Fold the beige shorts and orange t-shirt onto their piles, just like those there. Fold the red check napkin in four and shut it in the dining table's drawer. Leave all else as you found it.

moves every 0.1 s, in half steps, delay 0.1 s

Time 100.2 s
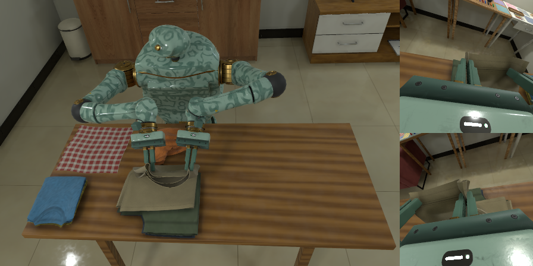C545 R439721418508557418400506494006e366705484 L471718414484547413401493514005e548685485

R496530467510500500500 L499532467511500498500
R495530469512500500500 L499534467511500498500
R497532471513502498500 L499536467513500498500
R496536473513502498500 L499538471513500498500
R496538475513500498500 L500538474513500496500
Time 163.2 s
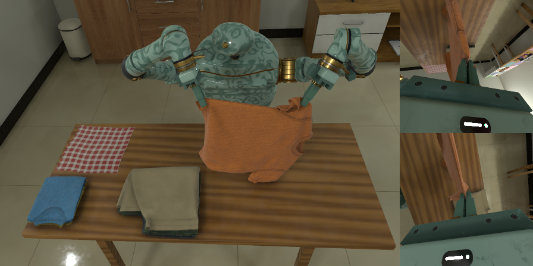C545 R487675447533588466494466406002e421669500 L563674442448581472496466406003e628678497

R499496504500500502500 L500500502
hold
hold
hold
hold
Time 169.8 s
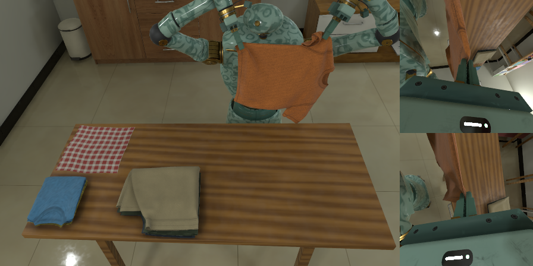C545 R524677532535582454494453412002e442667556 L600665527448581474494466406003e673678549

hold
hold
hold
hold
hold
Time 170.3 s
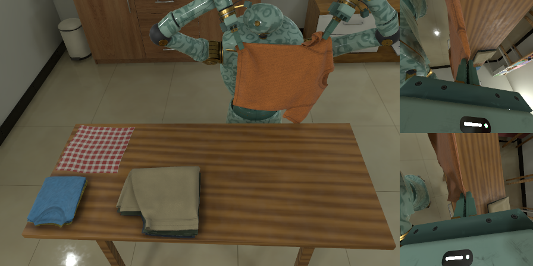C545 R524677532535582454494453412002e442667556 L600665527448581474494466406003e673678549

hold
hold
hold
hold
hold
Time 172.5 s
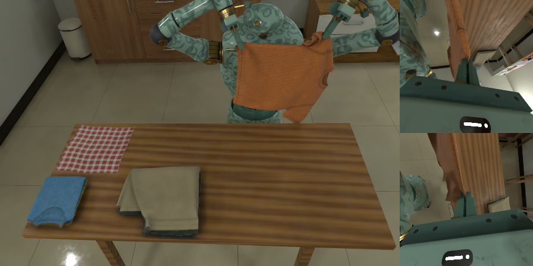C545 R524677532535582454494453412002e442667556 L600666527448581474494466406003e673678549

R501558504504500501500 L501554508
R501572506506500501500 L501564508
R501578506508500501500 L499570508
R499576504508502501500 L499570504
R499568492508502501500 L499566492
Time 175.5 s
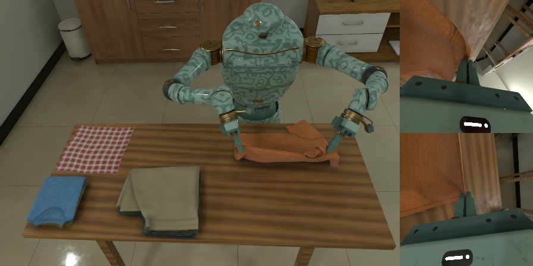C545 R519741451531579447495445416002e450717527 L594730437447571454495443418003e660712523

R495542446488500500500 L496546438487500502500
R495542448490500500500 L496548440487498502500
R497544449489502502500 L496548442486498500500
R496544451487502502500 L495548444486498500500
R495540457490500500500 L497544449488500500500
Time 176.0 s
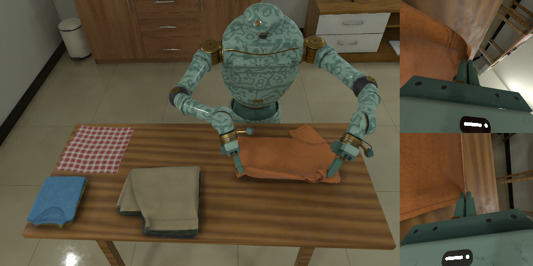C545 R519753437530574440496438422002e456726525 L593745421446566447495435425003e650720517

R496534465490500500500 L497540457490500500500
R496524473 L499528467492498501500
R499516482494500499500 L500518478494498501500
R499506492 L500508490
hold
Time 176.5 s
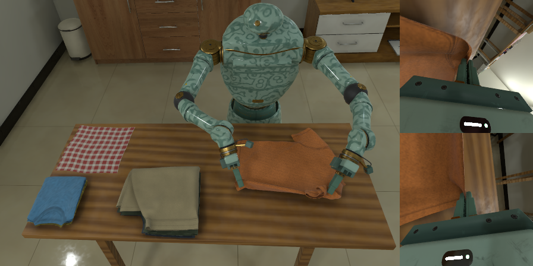C545 R518762429531570435496433426002e461732524 L593754411446562442496430429003e640725513

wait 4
L498496502
hold
L500498502498500500500
hold
hold
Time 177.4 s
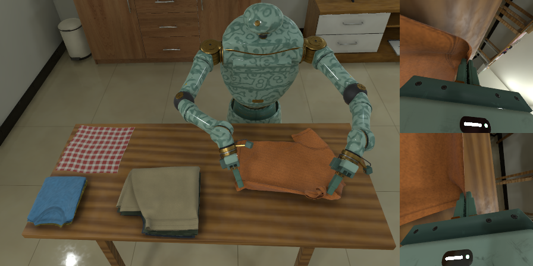C545 R518762429531570435496433426002e460732524 L592754412446561442495429429003e641725513

hold
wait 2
R501496506500502500500 L502492514
R502496513502502502500 L501486529502498498500
R503494519504502503500 L505484541504498499500
R502494523504502503500 L505484552505498497500
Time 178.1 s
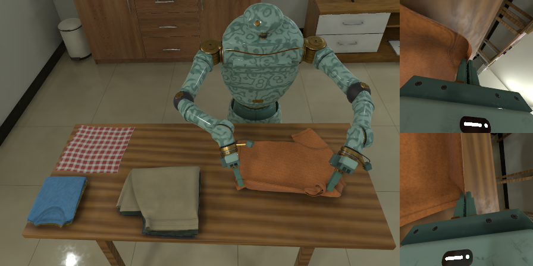C545 R518761430529571436495434425002e460732524 L593752415447562442496430429003e645725515

R502496525504502503500 L504488558507498497500
R504498527504502503500 L504492560507498497500
R504502527504502503500 L504500560507500497500
R504504525504502503500 L506506560509498495500
R504504525504502503500 L506512558509498495500
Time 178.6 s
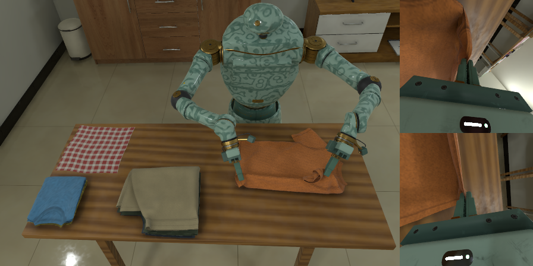C545 R519761438526574438495436423002e457731526 L594751432451568445496435424003e659723523

R504506525504502503500 L506516558509498495500
R502508525504502503500 L505520556509498495500
R502510523504502503500 L505524554509498495500e525494520
R503512521504502503500 L505532552509498495500
R503514521504502503500 L504536545509496495500
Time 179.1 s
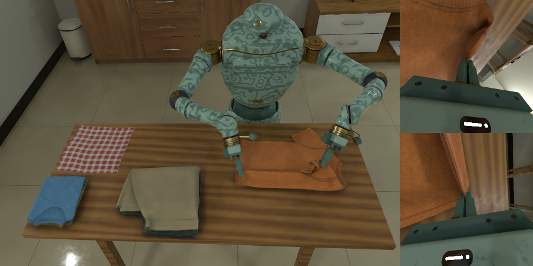C545 R520764443523576439495439421002e455732527 L595756445455573448495440420003e666723529

R503512519504502503500 L504538535507496495500
R502512513504502503500 L503534529505498495500
R503508509 L503526521505500497500
R501504506502500500500 L502518514504500499500
R499502504 L501508508
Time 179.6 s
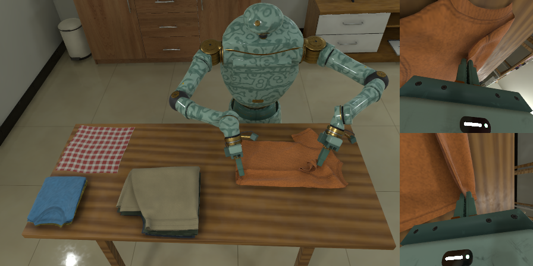C545 R520767447521578441495441419002e455733527 L596766454459578452495445416003e669725532

hold
hold
hold
R500494500 L500490498
R500490500 L499482494
R500488498 L498476489498500500500
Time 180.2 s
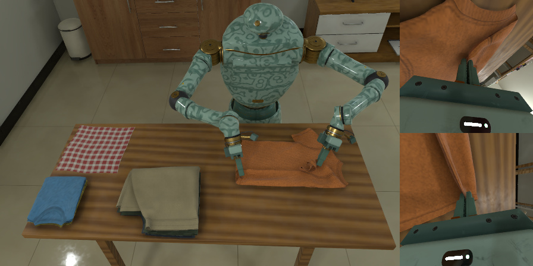C545 R520767447521578442495441419002e455733527 L596765453459578452495445416003e669724532

R501488494 L499474484
R499490492 L500482476498500500500
R497496491 L499494471
R497502493500502500500 L498508475498498498500
R499506496500502502500 L501518484
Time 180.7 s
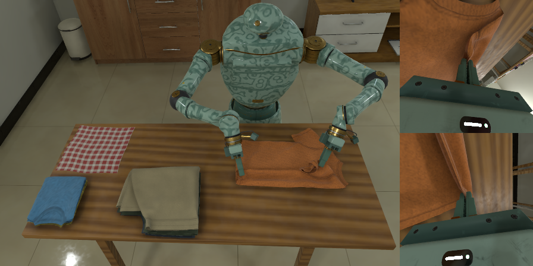C545 R520765445521579442495441419002e456732526 L596762447459577451495445417003e666723528

R500508502499502504500 L502522498500498498500
R501510508499502504500 L500520510503498496500
R500508510500502502500 L500514514
R501506506 L500508512
L501504506
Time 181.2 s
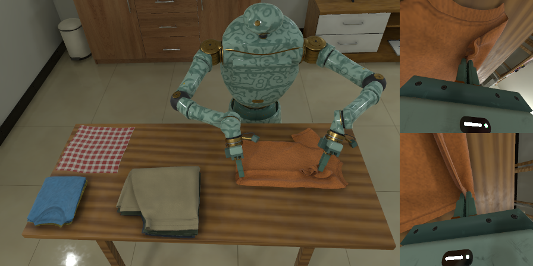C545 R520768446518579441495441419002e456733526 L596766447462578451495445416003e665725528

hold
R500500502
hold
hold
hold
R500492498 L499484496
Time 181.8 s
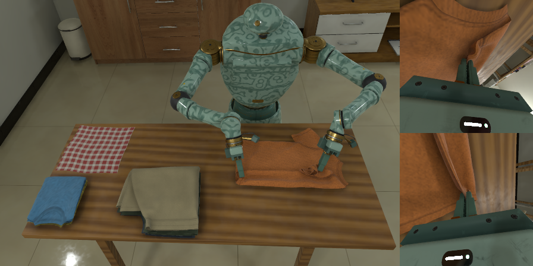C545 R520768446518579441495441419002e456733526 L596767448462579451495445416003e666725529

R499486496 L498470487498502502500
R498480489498498498500 L496458477495502505500
R498476486497496495500 L495450469495504507500
R499476482497496493500 L495452459495504507500
R497480479497496495500 L494458452493504507500
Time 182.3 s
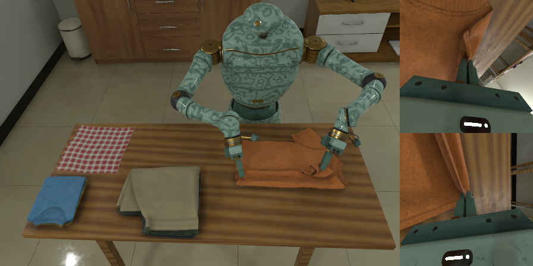C545 R520764442521578441495440420002e457731526 L595757441457575450495442418003e663722526

R496486475496496497500 L493466446493502505500
R496488473498498498500 L494476442493502503500
R496490473498500498500 L494480440494502501500
R496490475496500497500 L495480444494500501500
R498488487 L497480471494500501500
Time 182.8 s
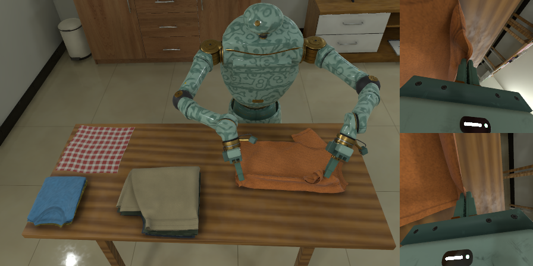C545 R519761436524576440495439421002e459730524 L594750427454572448495439421003e654721520

R500488500 L502482500
R502490514 L505486531500498500500
R502494525500500502500 L505494554504498499500
R501500529502502502500 L507506564507500497500
R503506529504502503500 L507516564507500497500
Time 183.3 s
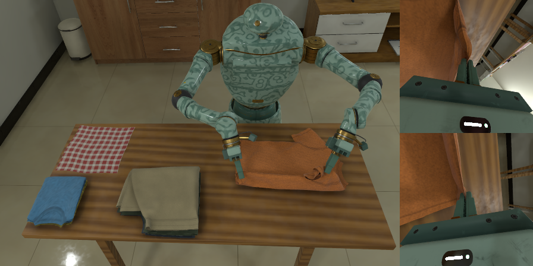C545 R519759439523576439495439421002e458730525 L595748434455572447495439421003e659720523

R504510527504502503500 L506526558507498497500
R504514525504502503500 L505534554507498495500
R504518523 L504544547507498495500
R503522519504502503500 L503548539507498495500
R502522513503502505500 L504548527505496495500
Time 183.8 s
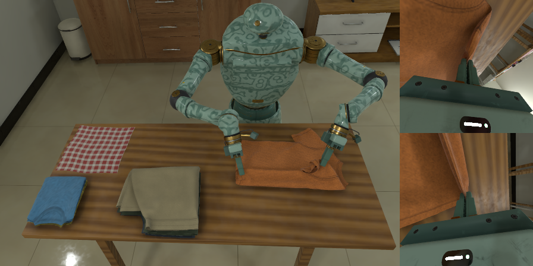C545 R520764445521578441495441419002e456732526 L596758447459577450495444418003e666722529

R503520509501502504500 L503544517503496494500
R499516506499502504500 L502536511503498496500
R499510504500502502500 L501522506
R500504502 L500510502500500498500
hold
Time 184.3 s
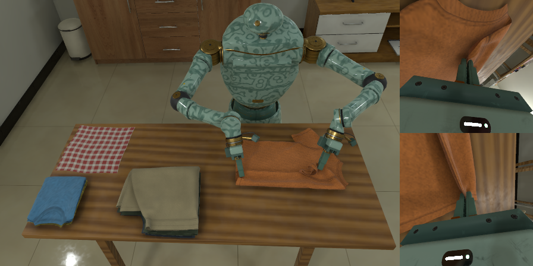C545 R520768446518579441495441419002e456733526 L596767449462579451495445417003e666725529

hold
hold
R500498502500500500520 L502498502500500500519
R500496502
R499494504 L499496504
R501496504 L499494504
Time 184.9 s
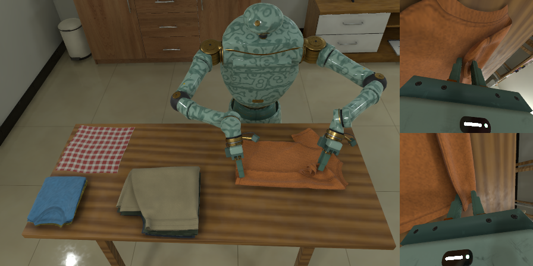C545 R520768446518579441495441419022e456733526 L596767449463579451495445416022e666725529

R501494504 L501494504
L501496504
hold
hold
R499496506506500499500 L499498504507498497500
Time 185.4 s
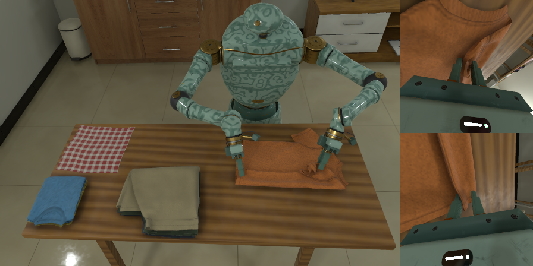C545 R520767447518579441495441419022e456733526 L596766450463579451495445416022e667725530

R500494510516500499500 L498496510511496494500
R502496514524502500500 L497498516520496491500
R503500521528502501500 L496502522526496488500
R500502526530502501500e515472486 L493502527530496489500
R499500530530502501500 L492502535530496489500
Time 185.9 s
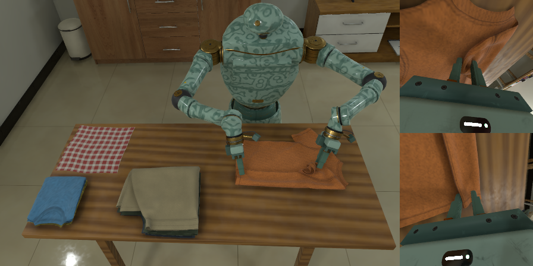C545 R520767450517588455494455411022e459729524 L596766453469587462494458409022e663721526

R500498535528500503500 L493500543527498486500
R501498539528500505500 L489500551525498486500
R502496545524502504500 L489496553522498488500
R501492551520502503500 L493490554518498489500
R501482551513500504500 L498482548514500492500
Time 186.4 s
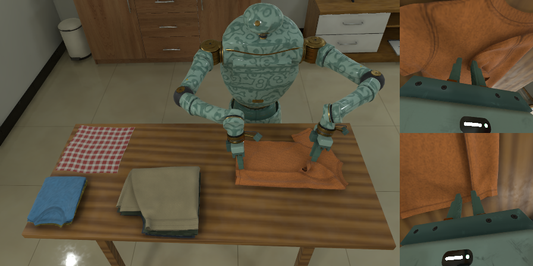C545 R520767461513597480494481402022e461722522 L593766466481597486494484401022e658715522

R504474547510500504500 L499472540509500495500
R503470541508500503500 L501470531507500497500
R502472535506500501500 L501470520507500497500
R504478525504500501500 L500478514505500497500
R503484519504500501500 L501484508
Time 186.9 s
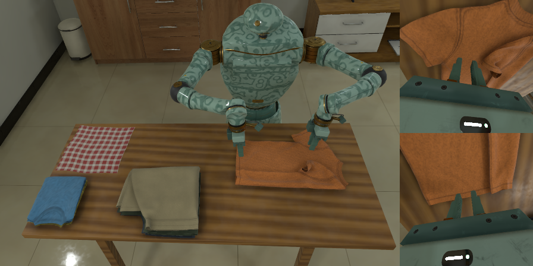C545 R521761471510599487494488401022e458717523 L593760475485599493494492401022e659711522

L501492504
R499496504
L500498502
hold
R500498502500500500514 L500498498500500500486
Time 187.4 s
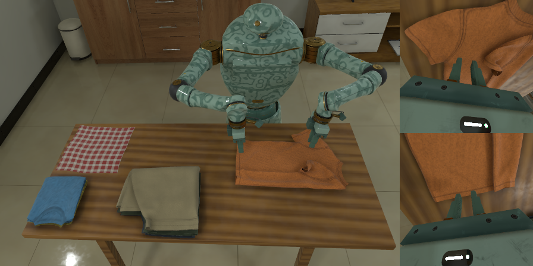C545 R521759474510599489494490401022e458715523 L593758476486599494494493400022e659710522

R501498504 L496494487498500498500
R501498508500500502500 L493492472496500497500
R502500513 L489490456494500497500
R502500514500502502500 L485490445493500495500
R502498514 L482492440491498494500
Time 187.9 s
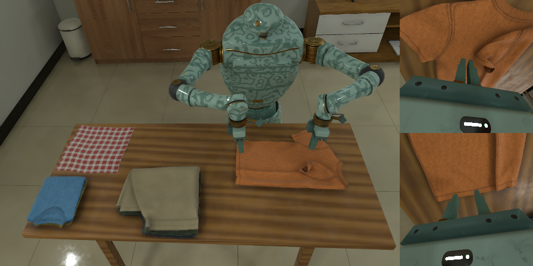C545 R521759476509599489494490401036e457715523 L591756468488599491494490401006e655708520

R501496516500500502500 L482494440491498494500
R503498519501500504500 L482496438491500494500
R503500519 L482498438489500494500
R503500517502500502500 L480502440489498494500
R503498517 L480508442489498494500
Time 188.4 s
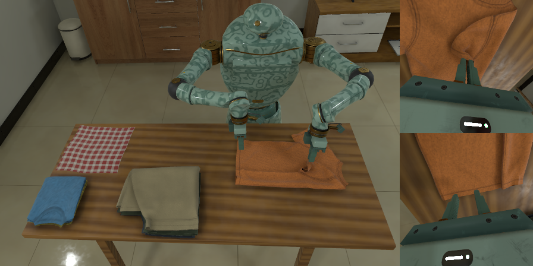C545 R521759480506599489494490401036e456714523 L586756451493598483494483402006e641706513

R503498517502500502500 L481520444487498494500
R503500519504500503500 L482530452485500493500
R502502523502500502500 L485544471
R502502525501500504500 L489552492
R502504525 L492534523
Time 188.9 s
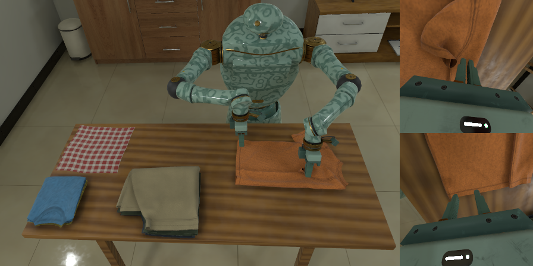C545 R522760485504599491494491401036e456713524 L582764439499597475494475403006e629710509

R504504523504500503500 L494510550
R503502521504500503500 L495498562
R503502517502500502500 L497498566
R502504514502500502500 L497500566504498501500
R502506514 L495502566508498499500
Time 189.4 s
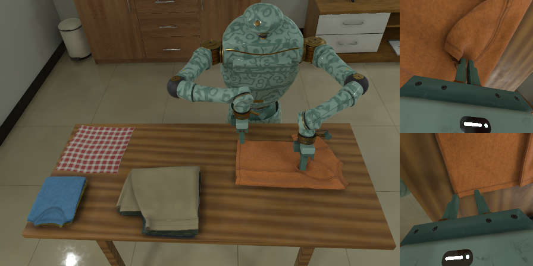C545 R523761490501600493494493400036e456711524 L580767453498597474494474404006e637712511

R502506514500500502500 L497500566508500499500
R500506514 L501496567508498499500
R500506512500500502500 L507486564510492502500
R500508510 L511476557510490502500
R501508508 L512468547510490502500
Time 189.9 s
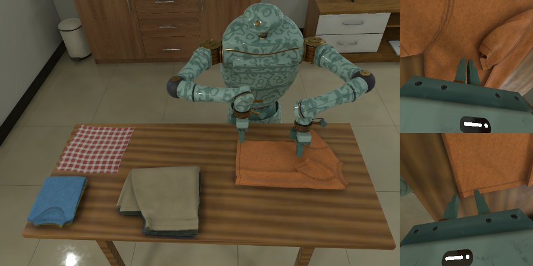C545 R523763494500600493494493400036e455712524 L580766470499598481498481402006e644710514

R501506506 L512466537508490499500
R501504504 L512472526506494499500
L507478517504496501500
L505488509
hold
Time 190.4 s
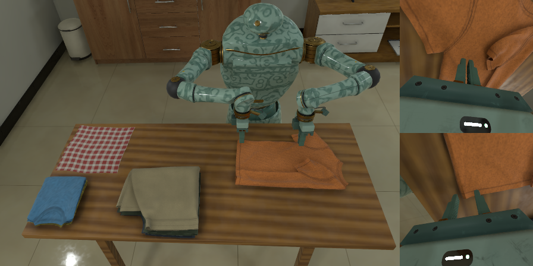C545 R523764495500600493494493400036e455713524 L583759477499599486504486401006e648706516

hold
L494498487500500498500
L489498472
L483500459503500496500
L478502450503498494500
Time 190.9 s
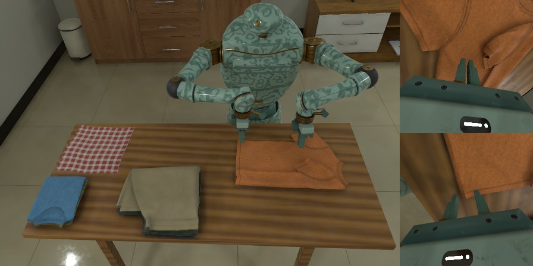C545 R523764495500600493494493400036e455713524 L581759472501599487504487401006e643705514

L479504444503498492500
L485508445503500494500
L491526458501502508500
L496544473498502522500
L514538490498500526500
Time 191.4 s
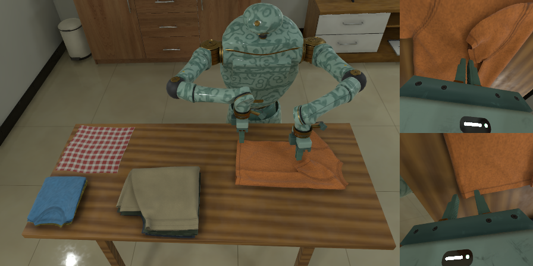C545 R523764495500600493494493400036e455712524 L577763460499600490504490401006e633706510

L532522505498498522500
L543508520498496514500
L552502527499494508500
R500500502 L558500526499494504500
L559500524502492500500
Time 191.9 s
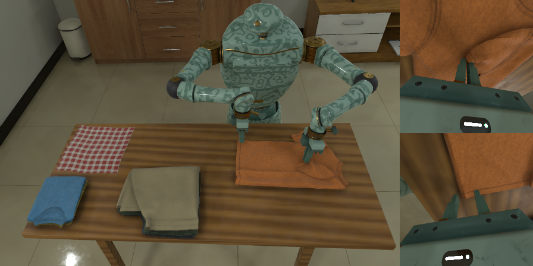C545 R523764495500600493494493400036e455713524 L587768463485598488509489401006e649714516

L551498531502490498500
L544494538502488498500
L530484540503486496500
L514474539503486494500
L506468538503488492500
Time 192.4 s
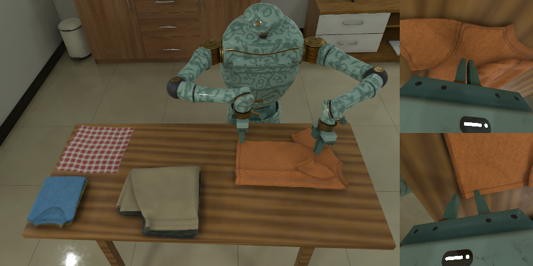C545 R523764495500600493494493400036e455713524 L599766472488599488520490402006e661714524

L504466535505490493500
L504478523
hold
hold
L498498500
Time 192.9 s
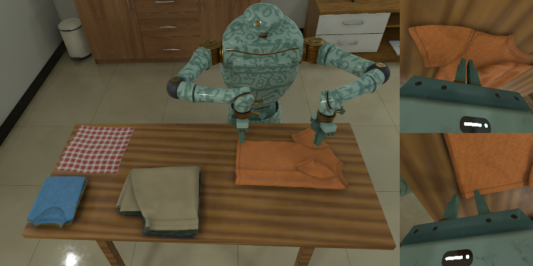C545 R523765495500600493494493400036e455713524 L600761478493599490525492403006e663710525

L499496504500500500532
L499496518502496498500
L498494534505492495500
L497492554509490493500
L494494568511488494500
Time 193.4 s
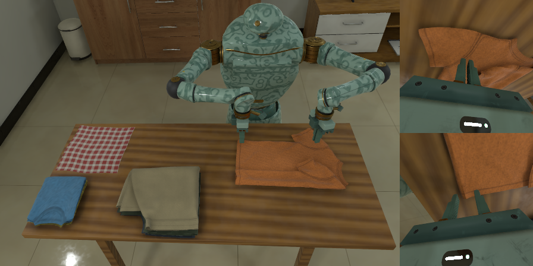C545 R523765495500600493494493400036e455713524 L599759485496600493530495405011e663709526

L493498574511486494500
L493502574511486494500
L495512564507488497500
L495520552502492498500
L496520536502496500500
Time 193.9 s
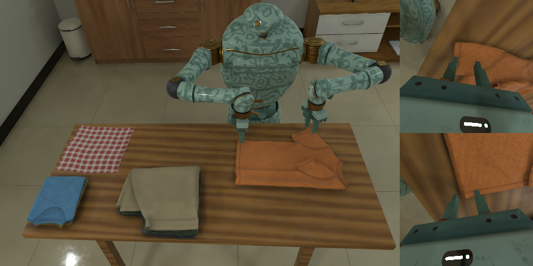C545 R523765495500600493494493400036e455713524 L597761501500600499540499408038e665709527

L496514524502496500500
L498506514
L499502506500500500500
hold
hold
R500506502 L496504497496500499500
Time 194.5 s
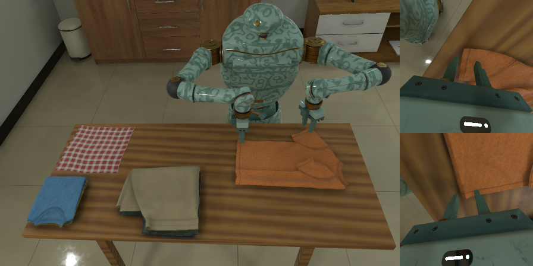C545 R523765495500600493494493400036e455713524 L597764506500600500541500409038e666711528

R500516502 L493510495492500497500
R498526502 L493520495492500497500
R498530502 L495526495492500497500
R500524502 L498522498
R500514502 L500514502
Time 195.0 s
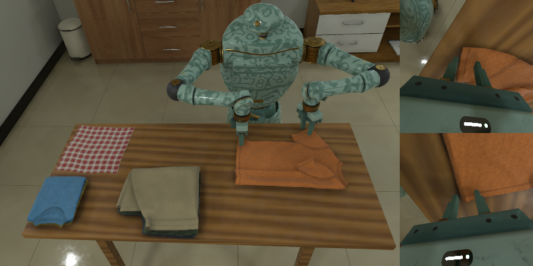C545 R523770495500600493494493400036e455716524 L595768504502600495541494409038e664713526

hold
hold
hold
R500502500 L500502500
R500504500 L500504500
hold
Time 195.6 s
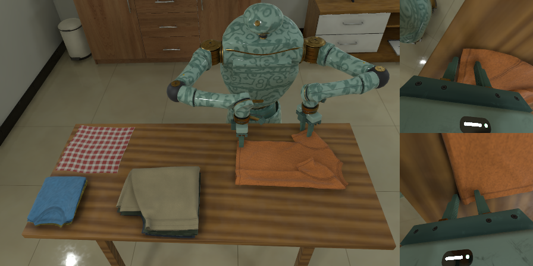C545 R523772495500600493494493400036e455718524 L595771504503600494541493409038e664714526

hold
R500504498500500500493 L501502496498500500493
R499504494 L503502492
R500504488500500500493 L506502491500500500493
R498504486 L506502489
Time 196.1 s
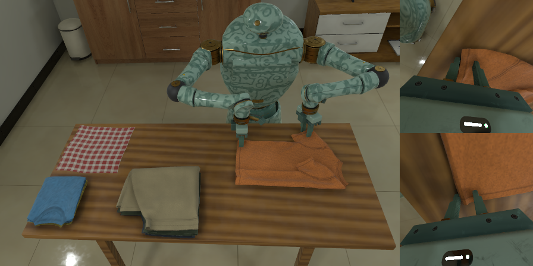C545 R522772494500600494494494400022e455718524 L596771503503600494541493409024e664714526

R498504487498500500493 L506502489500500500493
R498504489 L506502489
R499504492500502500494 L503502492500500500493
R499504492 L503502494
R499504496500500500497 L502502498500500500497
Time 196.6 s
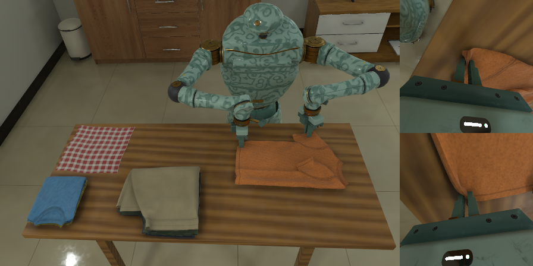C545 R522772491500600493494493400008e456718524 L597771501503600494541493409009e664714526

hold
R500504500500500500497 L500502500500500500497
hold
hold
R500498500 L500488498499502494500
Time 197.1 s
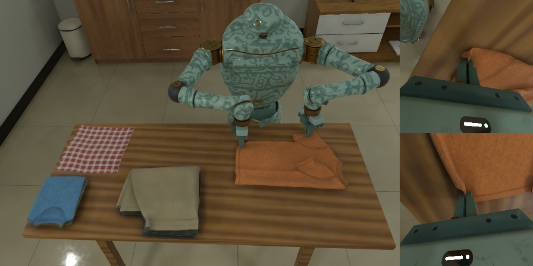C545 R522772491500600493494493400002e456718524 L597771500502600493541493409003e664714527

R500492498498500500500 L499472494496504489500
R499484496496500501500 L496454485492506485500
R499476496496500501500 L495444479491508480500
R499478494 L497444471497512481500
R497480491502500498500 L496446465503514484500
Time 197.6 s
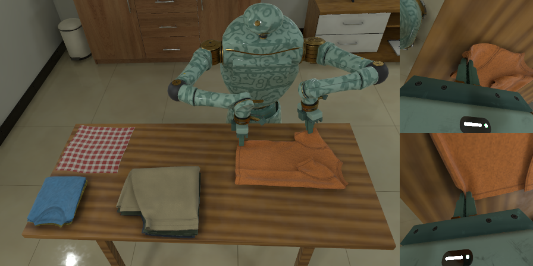C545 R522768490499600490494490401002e456715524 L596759495516598489533484407003e657703522

R498482489504500499500 L497452461504516487500
R498484487506500499500 L495456457506516487500
R498486486506500499500 L496464453508518487500
R499488484508500499500 L494470450508522487500
R499490482510500500500 L495474448510526490500
